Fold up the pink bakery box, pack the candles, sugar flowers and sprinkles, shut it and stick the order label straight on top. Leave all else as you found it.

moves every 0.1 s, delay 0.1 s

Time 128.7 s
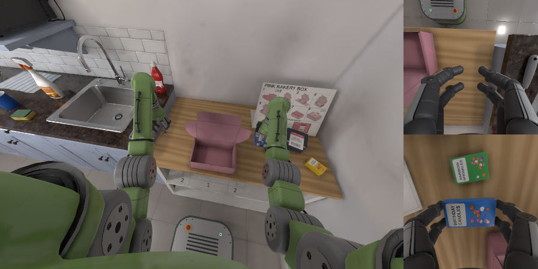C553 R585657364500600501477501403090t519445647i518551647m482551647r482446646e565610288 L446632359500600500401500517026t518521647i518479647m482479647r482521647e451597287

R495486450499499500500
R487490447
R476493448
R467493453499499501500
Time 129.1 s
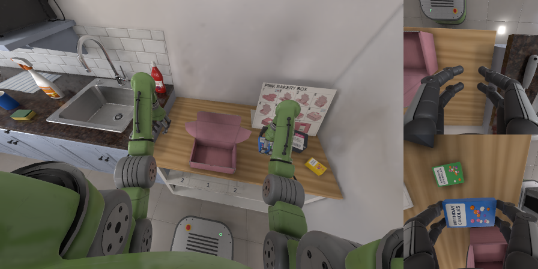C553 R580651341501600501478502403090t519445647i518551647m482551647r482446646e560613270 L446631360500600500401500517026t518521647i518479647m482479647r482521647e450597288

R458495460
R453496467498499500500
R448498475498499500500
R445500483
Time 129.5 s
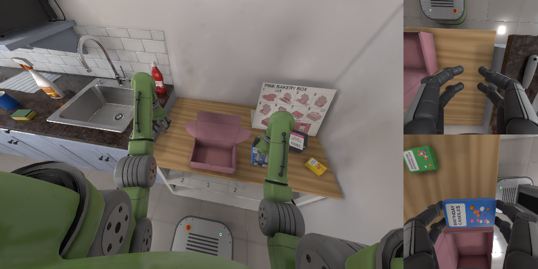C553 R565650329501600501479501402090t519445647i518551647m482551647r482446646e553613255 L447632360500600500401500517026t518521647i518479647m482479647r482521647e451597288

R442501491499499501500
R442502498
R441503505
R442504510500499501500
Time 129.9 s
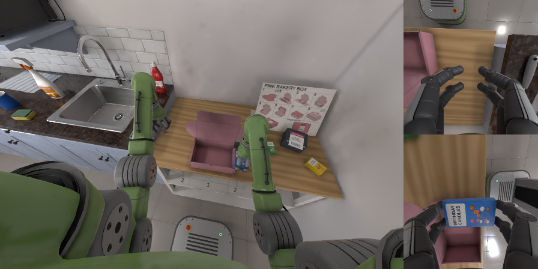C553 R538651327501600500480500402090t519445647i518551647m482551647r482446646e547611254 L447632360500600500401500517026t518521647i518479647m482479647r482521647e451597288

R444505515
R445506519500499501500
R447506522
R450506524501499501500
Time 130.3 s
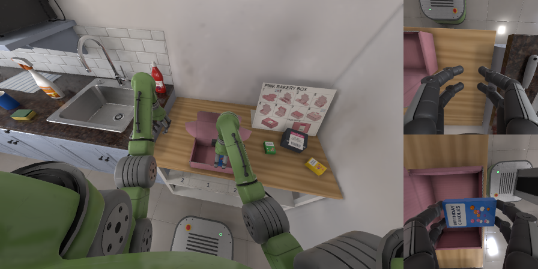C553 R518653333501600499481499402090t519445647i518551647m482551647r482446646e539610264 L447632360500600500401500517026t518521647i518479647m482479647r482521647e451597288

R453506526
R458505524501499501500
R474502515
R490500505
